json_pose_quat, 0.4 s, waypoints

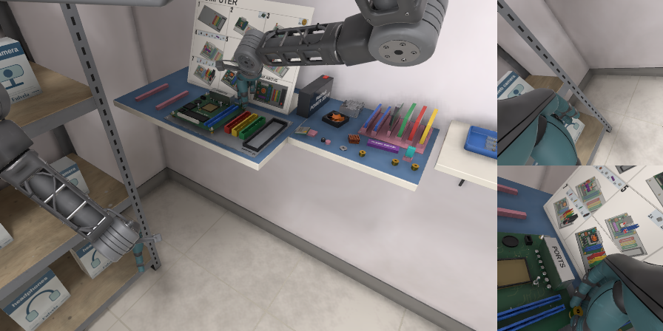R 461 -126 913, -1 0 -100, 97 23 -1, 6, tips 13 36 123, 24 57 124, 7 57 124, -10 40 63. L 74 110 632, -1 0 -100, -88 -48 1, 96, tips 15 12 123, 21 -106 124, 4 -106 125, -13 -107 122. Camera -371 -267 1364, 76 11 -64, 15 -99 0
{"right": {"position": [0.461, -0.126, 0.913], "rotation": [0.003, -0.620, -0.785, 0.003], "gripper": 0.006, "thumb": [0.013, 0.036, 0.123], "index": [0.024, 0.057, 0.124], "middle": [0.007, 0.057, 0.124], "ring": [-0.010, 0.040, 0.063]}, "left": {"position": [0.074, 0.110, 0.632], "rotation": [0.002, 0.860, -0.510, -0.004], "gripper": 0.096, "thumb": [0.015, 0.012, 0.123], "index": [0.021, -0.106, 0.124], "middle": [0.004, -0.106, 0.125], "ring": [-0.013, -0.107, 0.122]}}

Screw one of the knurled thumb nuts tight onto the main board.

{"right": {"position": [0.462, -0.126, 0.914], "rotation": [-0.001, -0.890, -0.456, 0.000], "gripper": 0.000, "thumb": [0.019, 0.060, 0.113], "index": [0.021, 0.046, 0.120], "middle": [0.006, 0.046, 0.119], "ring": [-0.010, 0.040, 0.060]}, "left": {"position": [0.075, 0.111, 0.632]}}
